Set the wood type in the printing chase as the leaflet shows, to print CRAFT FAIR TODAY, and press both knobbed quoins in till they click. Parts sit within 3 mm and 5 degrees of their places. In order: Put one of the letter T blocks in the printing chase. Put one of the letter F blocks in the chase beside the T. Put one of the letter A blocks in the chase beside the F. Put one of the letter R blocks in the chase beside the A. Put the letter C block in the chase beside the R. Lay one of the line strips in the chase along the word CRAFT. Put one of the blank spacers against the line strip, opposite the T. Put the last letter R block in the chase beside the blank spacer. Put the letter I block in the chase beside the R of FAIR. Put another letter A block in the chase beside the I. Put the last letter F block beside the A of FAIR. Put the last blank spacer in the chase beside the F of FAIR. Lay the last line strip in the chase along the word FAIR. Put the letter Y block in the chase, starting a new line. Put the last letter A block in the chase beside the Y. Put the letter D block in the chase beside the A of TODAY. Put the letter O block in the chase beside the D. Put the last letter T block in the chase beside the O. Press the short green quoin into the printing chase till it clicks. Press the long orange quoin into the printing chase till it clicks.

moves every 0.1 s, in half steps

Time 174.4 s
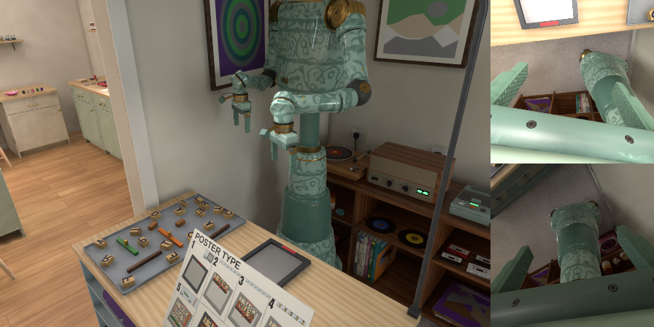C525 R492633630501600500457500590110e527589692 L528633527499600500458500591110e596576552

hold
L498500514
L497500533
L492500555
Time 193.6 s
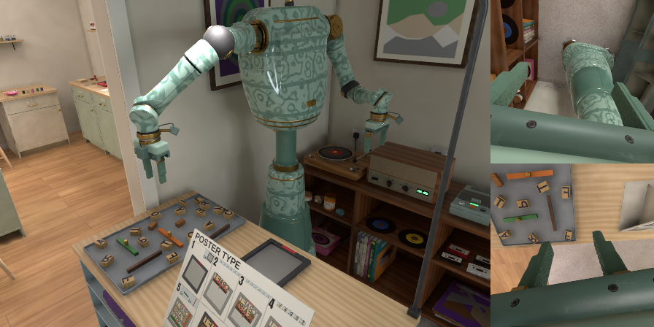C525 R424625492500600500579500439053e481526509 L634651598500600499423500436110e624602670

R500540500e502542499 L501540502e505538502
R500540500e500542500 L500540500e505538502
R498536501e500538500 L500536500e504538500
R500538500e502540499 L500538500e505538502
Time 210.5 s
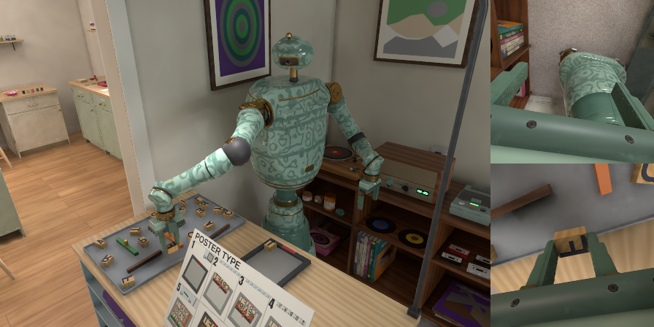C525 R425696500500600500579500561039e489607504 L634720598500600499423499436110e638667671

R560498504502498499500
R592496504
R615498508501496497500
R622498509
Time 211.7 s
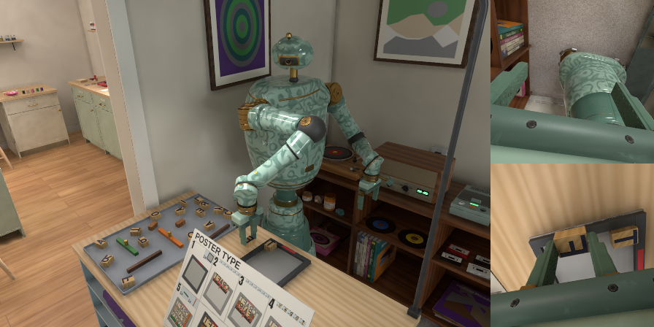C525 R498696504499600500575501567039e554596522 L634720598500600499423499436110e638667671

R613506507501496497500
R588506506
R562504503500498500500e528496538
R535504501
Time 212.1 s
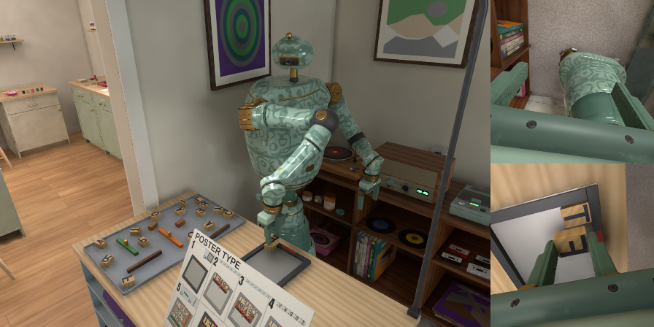C525 R518697505500600500573500568039e566595535 L634720598500600499423499436110e638667671

R513502501
R504500500
hold
hold
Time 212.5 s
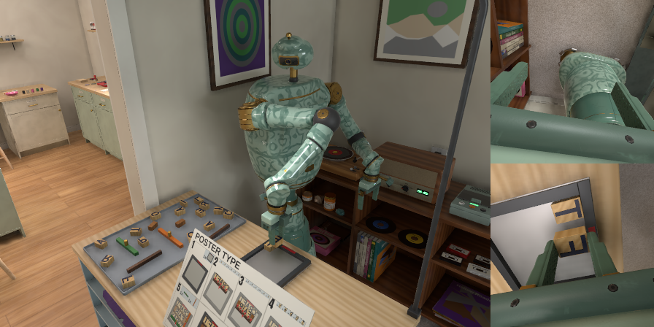C525 R520697505500600500573500568039e567595536 L634720598500600499423499436110e638667671

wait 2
R495502504500498500500
R494508507
R495522504
R498532501
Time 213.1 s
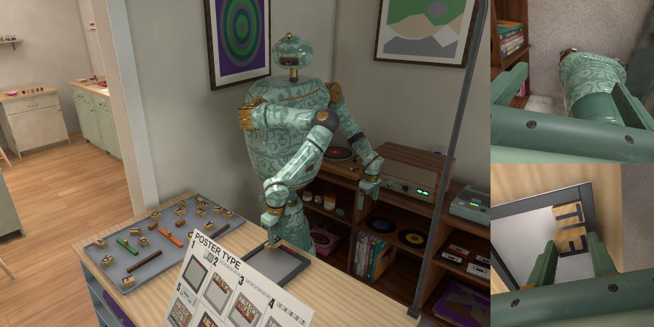C525 R520700506500600500573500569039e566598535 L634720598500600499423499436110e638667671

R501532502
R501528504
R500520504
R500510504
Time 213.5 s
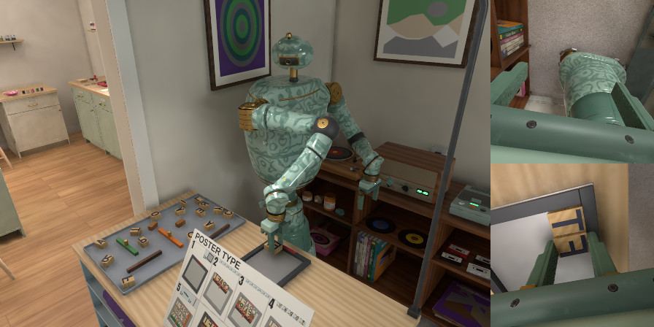C525 R520706506500600500572500569039e566603535 L634720598500600499423499436110e638667671

R499504503
R499502503500500500510
R498502501500500500505
hold
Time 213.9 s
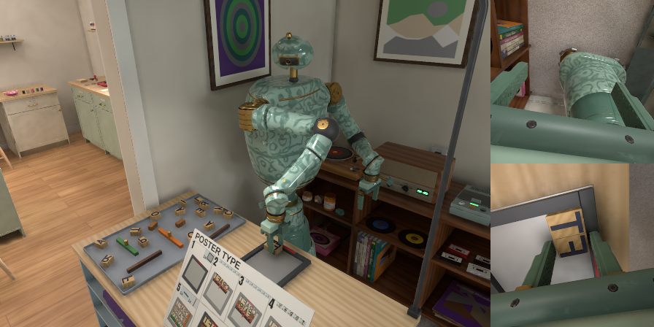C525 R520707506500600500573500569044e566604535 L634720598500600499423499436110e638667671

hold
hold
hold
R498480501
R496462501500502500500e500464500
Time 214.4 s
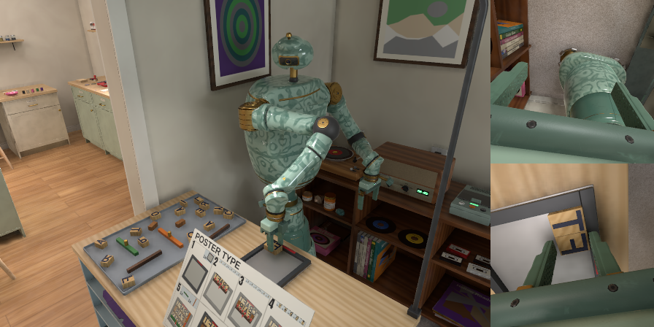C525 R519704506500600500573500569044e566603535 L634720598500600499423499436110e638667671

R485462500500514500500
R465472499500530500509
R445484498500550500500
R431496500502566499500
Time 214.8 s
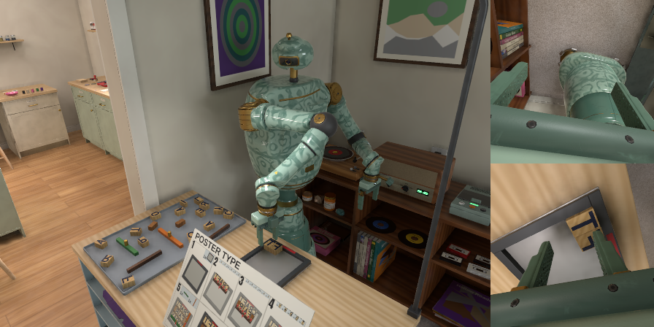C525 R510699506500600500589500545053e563598531 L634720598500600499423499436110e638668671

R423500503502576499500e450504445
R421500508501578502500e447504448
R423498513501580502500
R428500518501582502500
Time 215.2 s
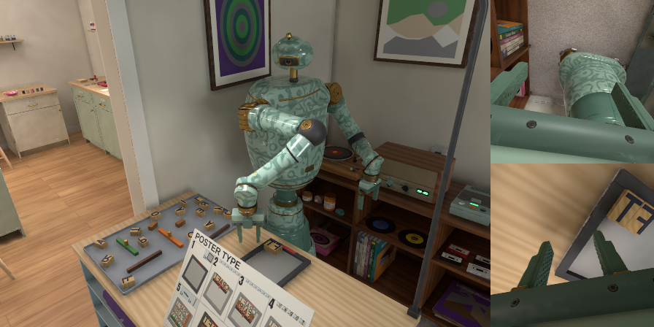C525 R493699508501600501599499485053e551599520 L634720598500600499423499436110e638668671

R432500523501582502500e448510462
R431500527501580502500e445510464
R435500532501580502500e446508468
R438500538501582502500
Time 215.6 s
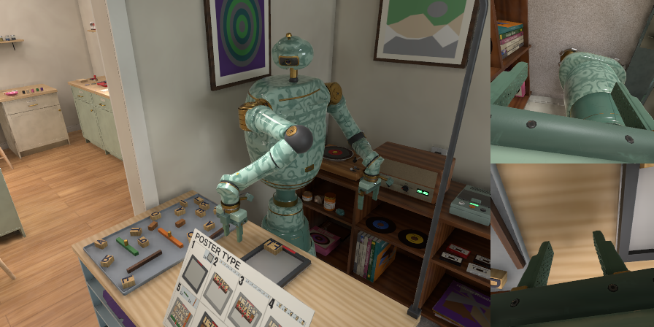C525 R478699515500600501571500430053e539602512 L634720598500600499423499436110e638668671

R444498542500580500500
R445498546501580502500
R447500551501580502500e437510478
R451500556501580502500e432508480
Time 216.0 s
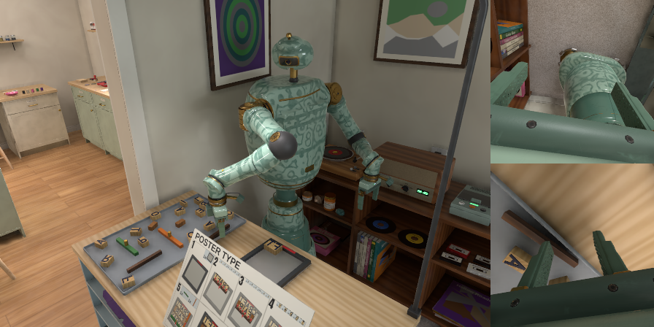C525 R466699526500600500516500401053e526604506 L634720598500600499423499436110e638668671

R455500561500582500500e431510483
R457500565500580500500e428514486
R461500569503578501500e427514490
R467502567503574501500e425514496
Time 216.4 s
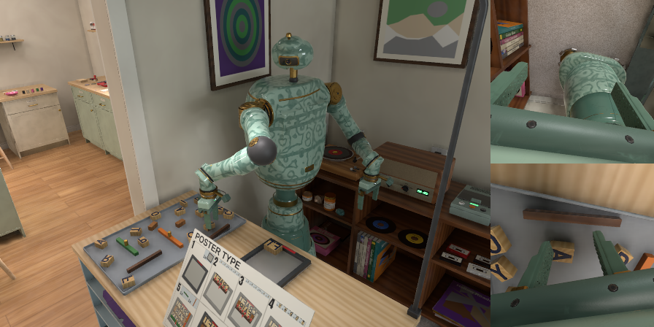C525 R457699540500600500456500410053e510607503 L634720598500600499423499436110e638667671

R475502555502558499500
R482500542502542499500
R491500525500524500500
R496500510500510500500
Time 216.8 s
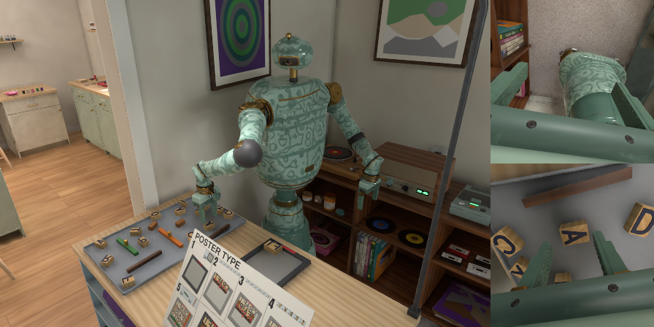C525 R454700548501600500433500426053e498609503 L634720598500600499423499436110e638668671

R499498503
hold
R500500500
hold
R500502500
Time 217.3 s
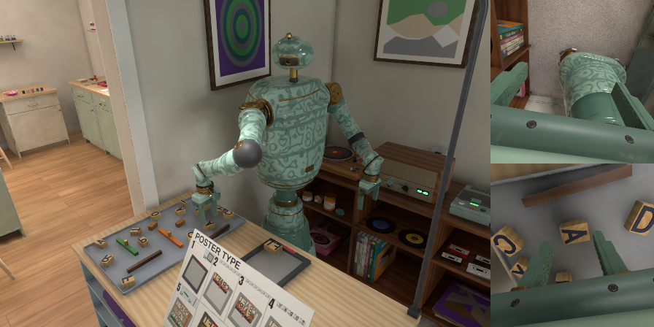C525 R454699548501600500433501426053e498609503 L634720598500600499423499436110e638668671

R497516497
R496530495
R497534497
R500528500
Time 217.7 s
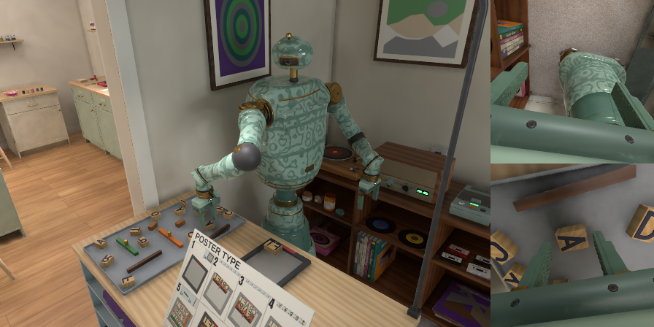C525 R453705547501600500433501426053e497613503 L634720598500600499423499436110e638668671

R501518502
hold
R500502500
R500500500500500500477
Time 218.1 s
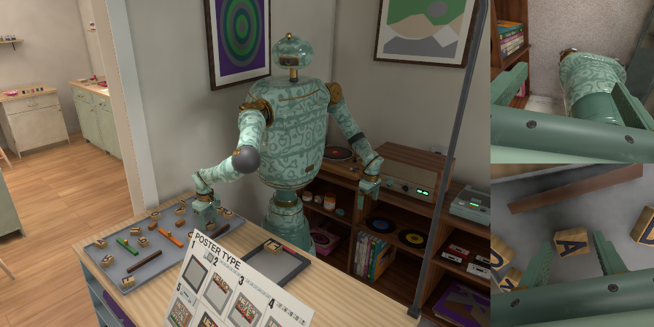C525 R453707547501600500433501426053e497615504 L634720598500600499423499436110e638668671

hold
R500498500
hold
hold
hold
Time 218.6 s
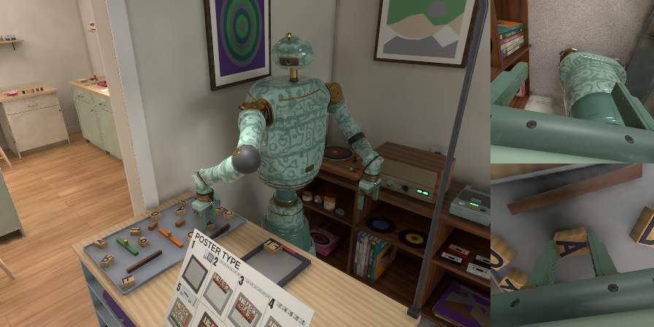C525 R453707547501600500433501426039e497615504 L634720598500600499423499436110e638668671

R500476500
R502454499500502500500
R512448493500516500500
R526452483501534502500
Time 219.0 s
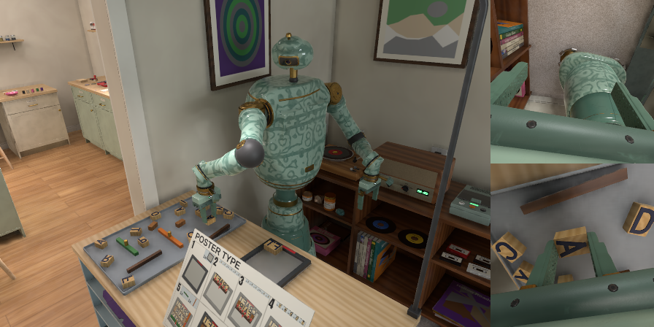C525 R455698546500600500427500432039e500609503 L634720598500600499423499436110e638668671

R541470473501554502500e553452498
R555490465502570499500e561458502
R564498460502580499500e572464508
R565498459501586502500e570458513
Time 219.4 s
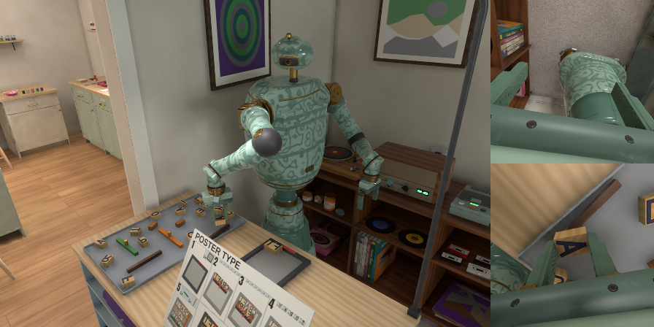C525 R467696538500600500402500481039e514600503 L634720598500600499423499436110e638668671

R565498459501586502500
R562498460500582500500
R549498467500566500500
R536500477502546499500
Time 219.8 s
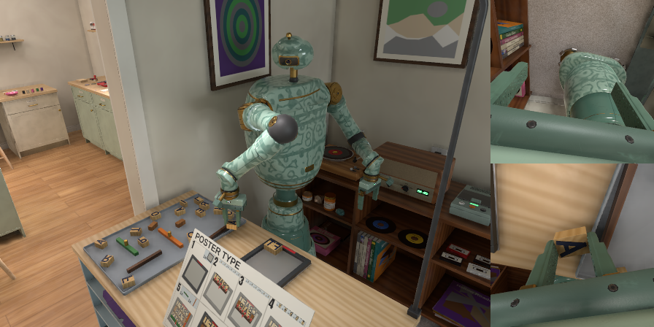C525 R480696530500600500406500535039e526591507 L634720598500600499423499436110e638667671

R520500486500526500500
R508500493500512500500
hold
hold
hold
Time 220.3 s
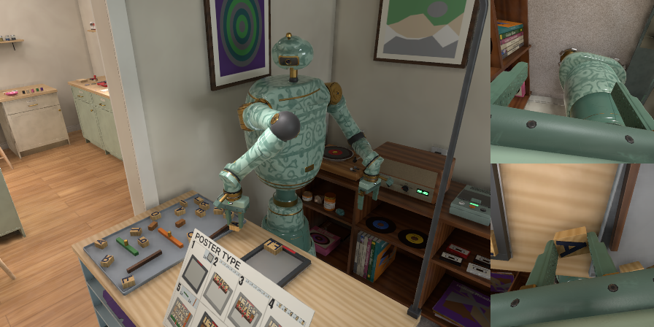C525 R482696529500600501410500543039e528589508 L634720598500600499423499436110e638667671

B501500500
B503501500
R500498500500502500500 B506502500
B510504500
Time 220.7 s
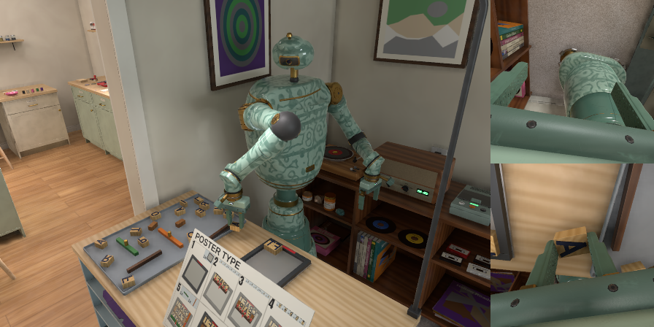C525 R483696528500600500410500544039e529589507 L635720597500600499423499436110e639667670

B513505500
R503500501 B516506500
B519507500
B521508500
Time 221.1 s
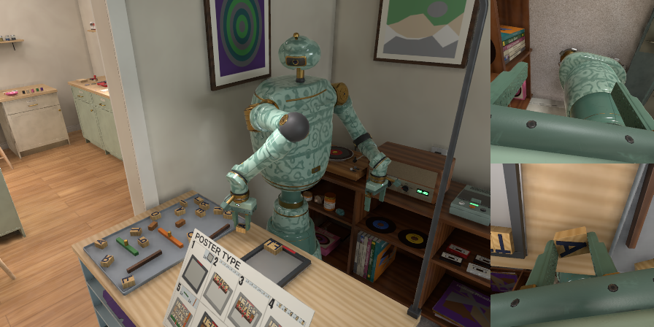C525 R489696524500600500410500544039e536589504 L642720593500600499423499436110e645667666

B524509501
B526510501
B527511500
B529511500
